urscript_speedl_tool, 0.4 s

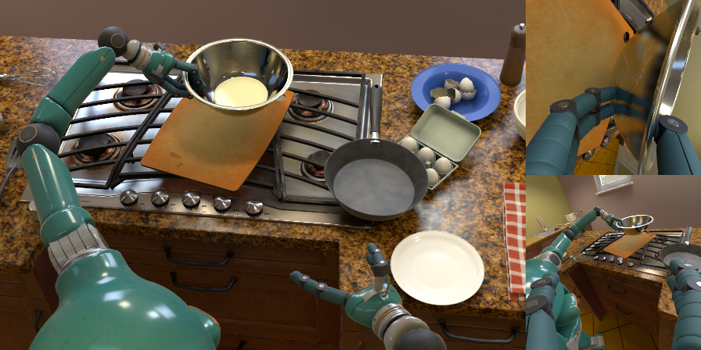R 63 1092 791, -47 23 85, 88 19 43, 126, tips 0 -75 146, 12 74 147, -12 74 147. L -231 1274 1474, 77 64 0, 64 -77 -2, 0, tips 0 12 144, 12 -4 145, -12 -4 145. Camera 1438, -4 73 68, 100 6 0

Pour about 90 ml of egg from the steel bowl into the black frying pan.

speedl(in_tool([0.000, 0.000, 0.000, 0.00, 0.00, 0.00]), a=5) # right
rq_move(0) # right
set_thumb([0.000, 0.000, 0.000]) # right
set_index([0.000, 0.000, 0.000]) # right
set_middle([0.000, 0.000, 0.000]) # right
speedl(in_tool([-0.089, 0.140, 0.095, 0.29, -0.11, 0.28]), a=5) # left
rq_move(255) # left
set_thumb([0.000, 0.000, 0.000]) # left
set_index([0.000, 0.000, 0.000]) # left
set_middle([0.000, 0.000, 0.000]) # left
